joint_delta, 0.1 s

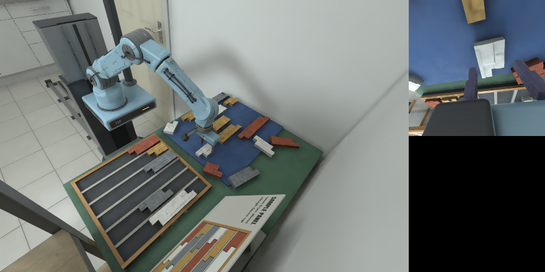R joints -8 49 6 77 -23 64 -92, 663 126 59, 0 0 -100, 100 2 0, 60. Torso joints 498. Camera 1012 -289 700, -43 52 -74, 72 69 7

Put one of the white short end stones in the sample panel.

R500505500502501492503500
